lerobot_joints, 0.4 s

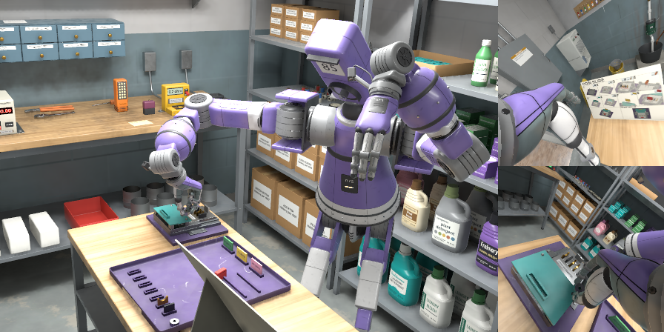R joints 121 94 -110 106 102 -107 -152, 246 -462 88, 0 0 -100, -96 27 0, 15, tips 16 32 124, 24 60 125, 7 62 125, -10 43 56. L joints 126 25 -47 84 59 -114 43, 569 123 454, 0 0 -100, -100 0 0, 96, tips 15 12 123, 21 -106 124, 4 -106 125, -13 -107 122. Torso joints 412. Base. Camera 1639 302 834, -87 -35 -35, -39 92 4
{"right_j1.pos": 120.9, "right_j2.pos": 94.2, "right_j3.pos": -110.0, "right_j4.pos": 105.7, "right_j5.pos": 102.3, "right_j6.pos": -106.8, "right_j7.pos": -151.7, "right_grip.pos": 15, "right_thumb_x.pos": 15.5, "right_thumb_y.pos": 31.6, "right_thumb_z.pos": 124.4, "right_index_x.pos": 23.6, "right_index_y.pos": 60.4, "right_index_z.pos": 125.4, "right_middle_x.pos": 6.5, "right_middle_y.pos": 61.8, "right_middle_z.pos": 125.2, "right_ring_x.pos": -10.1, "right_ring_y.pos": 43.1, "right_ring_z.pos": 55.6, "left_j1.pos": 126.2, "left_j2.pos": 24.8, "left_j3.pos": -47.1, "left_j4.pos": 84.3, "left_j5.pos": 58.9, "left_j6.pos": -113.8, "left_j7.pos": 43.0, "left_grip.pos": 100, "left_thumb_x.pos": 15.1, "left_thumb_y.pos": 12.0, "left_thumb_z.pos": 123.1, "left_index_x.pos": 21.1, "left_index_y.pos": -105.7, "left_index_z.pos": 124.2, "left_middle_x.pos": 4.0, "left_middle_y.pos": -106.2, "left_middle_z.pos": 125.3, "left_ring_x.pos": -12.5, "left_ring_y.pos": -106.9, "left_ring_z.pos": 121.5, "t1.pos": 412.2, "forward.pos": 0.0, "left.pos": 0.0, "turn_left.pos": 0.0}

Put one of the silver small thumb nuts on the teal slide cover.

{"right_j1.pos": 120.1, "right_j2.pos": 93.7, "right_j3.pos": -110.6, "right_j4.pos": 105.4, "right_j5.pos": 102.0, "right_j6.pos": -105.4, "right_j7.pos": -151.9, "right_grip.pos": 0, "right_thumb_x.pos": 17.2, "right_thumb_y.pos": 43.0, "right_thumb_z.pos": 121.3, "right_index_x.pos": 22.2, "right_index_y.pos": 53.3, "right_index_z.pos": 123.0, "right_middle_x.pos": 6.4, "right_middle_y.pos": 56.8, "right_middle_z.pos": 123.2, "right_ring_x.pos": -10.1, "right_ring_y.pos": 42.9, "right_ring_z.pos": 55.7, "left_j1.pos": 126.2, "left_j2.pos": 24.8, "left_j3.pos": -47.1, "left_j4.pos": 84.3, "left_j5.pos": 58.9, "left_j6.pos": -113.8, "left_j7.pos": 43.0, "left_grip.pos": 100, "left_thumb_x.pos": 15.1, "left_thumb_y.pos": 12.0, "left_thumb_z.pos": 123.1, "left_index_x.pos": 21.1, "left_index_y.pos": -105.7, "left_index_z.pos": 124.2, "left_middle_x.pos": 4.0, "left_middle_y.pos": -106.2, "left_middle_z.pos": 125.3, "left_ring_x.pos": -12.5, "left_ring_y.pos": -106.9, "left_ring_z.pos": 121.5, "t1.pos": 412.2, "forward.pos": 0.1, "left.pos": 0.1, "turn_left.pos": 0.0}
